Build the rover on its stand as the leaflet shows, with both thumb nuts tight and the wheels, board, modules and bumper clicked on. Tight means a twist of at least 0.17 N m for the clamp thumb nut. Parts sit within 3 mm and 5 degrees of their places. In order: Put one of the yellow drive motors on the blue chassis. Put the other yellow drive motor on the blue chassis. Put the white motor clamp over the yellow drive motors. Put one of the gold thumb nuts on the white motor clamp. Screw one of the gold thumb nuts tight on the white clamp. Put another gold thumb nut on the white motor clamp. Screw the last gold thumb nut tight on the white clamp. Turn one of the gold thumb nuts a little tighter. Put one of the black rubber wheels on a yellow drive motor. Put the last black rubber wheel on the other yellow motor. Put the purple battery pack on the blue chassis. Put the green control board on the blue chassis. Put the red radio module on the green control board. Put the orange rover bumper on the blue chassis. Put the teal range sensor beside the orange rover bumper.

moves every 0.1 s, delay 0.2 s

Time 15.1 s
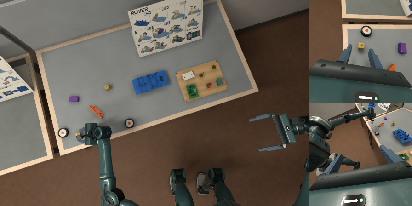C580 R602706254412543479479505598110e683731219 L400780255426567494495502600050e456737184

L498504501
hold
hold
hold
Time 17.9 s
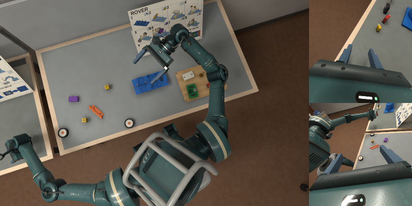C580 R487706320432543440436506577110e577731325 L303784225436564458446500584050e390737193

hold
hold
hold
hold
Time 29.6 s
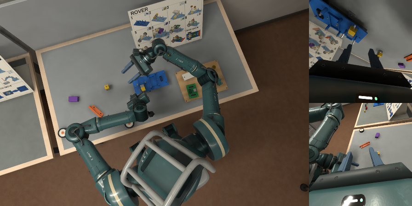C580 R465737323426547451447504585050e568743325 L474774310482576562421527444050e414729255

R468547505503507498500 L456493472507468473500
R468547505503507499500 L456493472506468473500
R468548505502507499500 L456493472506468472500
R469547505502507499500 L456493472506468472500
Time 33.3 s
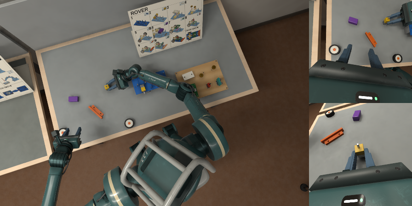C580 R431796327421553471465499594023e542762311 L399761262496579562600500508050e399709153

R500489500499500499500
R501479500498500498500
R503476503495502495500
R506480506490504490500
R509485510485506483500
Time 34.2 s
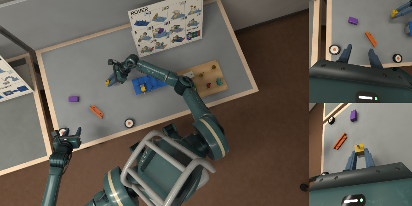C580 R435785331434565463480532593023e539752317 L399761262496579562600500508050e399709153

R519492512485515472500
R523492509486516471500
R526491506487516471500
R529491504489516471500
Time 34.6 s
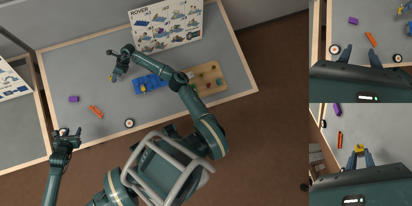C580 R444781337458580457523555580023e529737319 L399761262496579561600500508050e399709153

R532491501490517471500
R537490498491518470500
R540490496493518469500
R541491495496517470500
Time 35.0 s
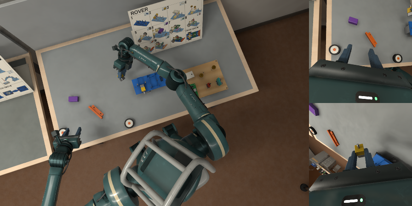C580 R455778338480585452559550563023e527731319 L399761262496579562600500508050e399709153

R540491495498516471500
R536492495499515473500e514492506
R530496496500513478500e512489507
R521508497501509484500e509492504
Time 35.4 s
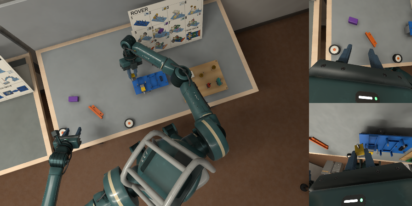C580 R473774336505586450589520542023e532729322 L399761262496579562600500508050e399709153

R513518498501505490500e504499501
R506523499
R502521500500501499500
R500513500
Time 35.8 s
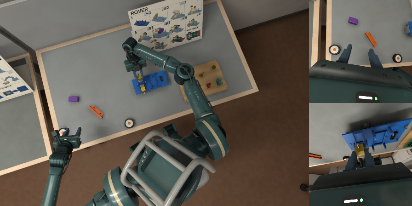C580 R481779335517585450595500531023e536727324 L399761262496579562600500508050e399709153

hold
R500500500
R500500500
hold
R499504502
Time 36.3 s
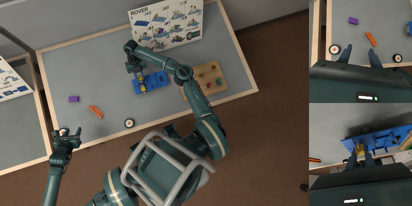C580 R481783335516585450595500531023e535729323 L399761262496579562600500508050e399709153

R498507503
R498506502
hold
hold
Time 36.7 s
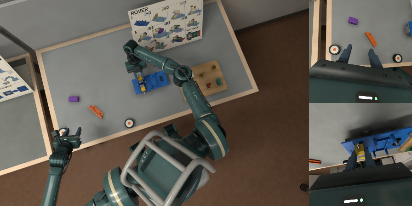C580 R480785336516585449595500531023e534729323 L399761262496579561600500508050e399709153

hold
R500503500
R500505500501500500500
R500507500
R501507500
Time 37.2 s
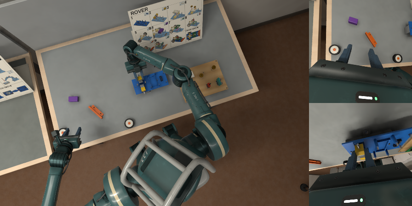C580 R480785336516585450595500531023e534730322 L399761262496579562600500508050e399709153

hold
hold
R500501500500500500511
hold
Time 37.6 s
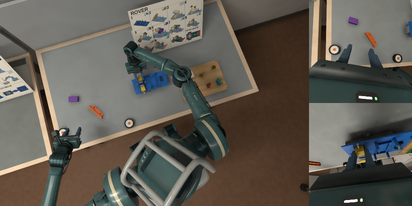C580 R480787336516585450595500531023e534731322 L399761262496579562600500508050e399709153

R500501500
hold
hold
hold
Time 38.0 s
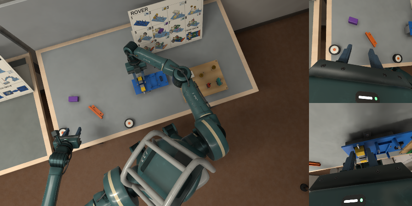C580 R480788335516585450595500531034e533731322 L399761262496579562600500508050e399709153

R499489503
R499478506500500501540
R501472508502500501540
R508474508504500501540
R518482506508500503540
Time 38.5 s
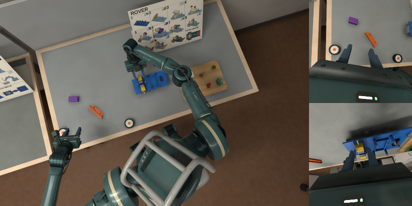C580 R480782337516585450595501531041e533729322 L399761262496579562600500508050e399709153

R528491504511500505539
R537496502514499506500
R543496501517499507500
R548497500519499508500
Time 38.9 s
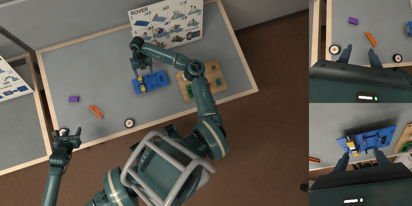C580 R491775340510593465595501531082e554723329 L399761262496579562600499508050e399709153

R551499501520498508500
R552501501521498508500
R552504501521498507500
R553507501521499507500
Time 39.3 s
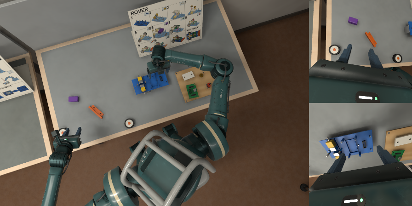C580 R510774341500600491594503533094e579722328 L399761262496579562600499508050e399709153

R552511501521499508500
R551513501521499507500
R550514501520499507500
R547515501519499506500
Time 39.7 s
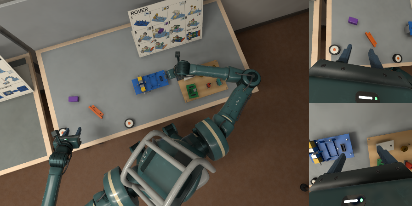C580 R532778341489597523593502536094e608721315 L399761262496579562600499508050e399709153

R540514502517499505500
R529514503513499504500
R516517504508499502500
R507517504503500501500
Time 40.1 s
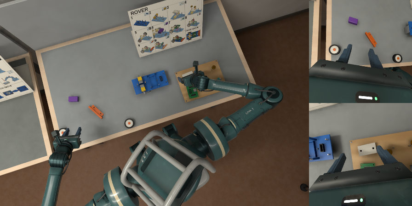C580 R551784342480586548593500538094e629718294 L399761262496579562600500508050e399709153

R502510503
R500503501500500500500
hold
hold
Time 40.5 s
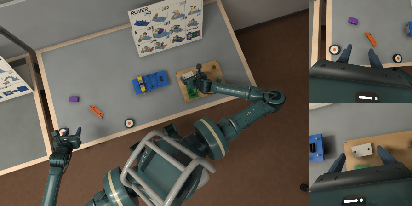C580 R553789343479583552592500538094e631717290 L399761262496579562600500508050e399709153

R500506503
R500512505
R500514505501500500500
R500513504
R500512502
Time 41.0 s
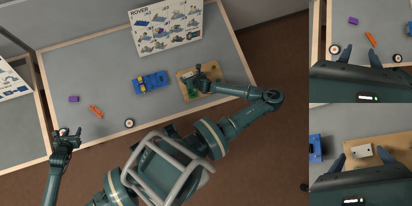C580 R553792344479583551592500538094e630717292 L399761262496579562600500508050e399709153

R500511501
R499506501
hold
R500500500
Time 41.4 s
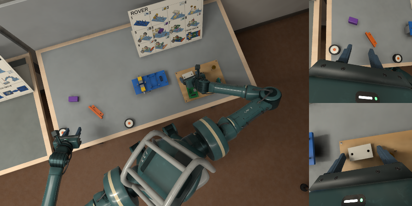C580 R553797346479583552592499538094e629719294 L399761262496579562600500508050e399709153

R500500500500500500460
R500500500500500500460
R500500500500500500460
R500500500500500500460
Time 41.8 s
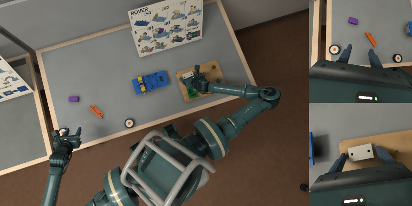C580 R553798346479583552592499538081e628719294 L399761262496579562600500508050e399709153

R500500500500500500460
R500500500500500500490
R500500500500500500490
R500500500500500500490
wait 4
R500489500
R497477500
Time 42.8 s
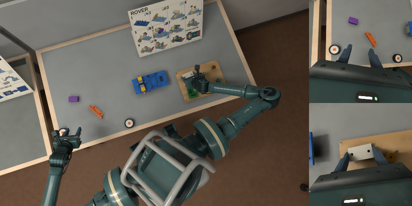C580 R553798346479583552592499538067e628719294 L399761262496579562600500508050e399709153

R488471497
R477472495500501500500
R464474493
R455476490500502500500e473509536
